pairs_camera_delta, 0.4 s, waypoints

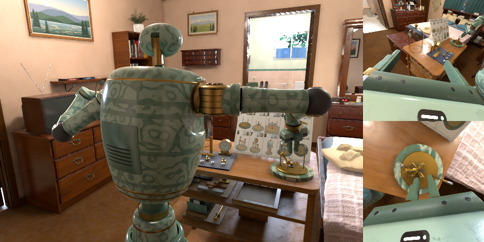R 529 135 1158, 22 84 50, 95 -29 8, 21. L -333 -107 1397, 93 16 33, 27 32 -91, 110. Base. Camera 537, -2 -97 -23

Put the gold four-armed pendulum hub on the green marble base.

R: position x=-3 y=+23 z=-3 rotation rx=-3.5 ry=-19.8 rz=-16.3 | L: position x=+0 y=+0 z=+0 | base forward=+0 left=+0 turn_left=+0.0
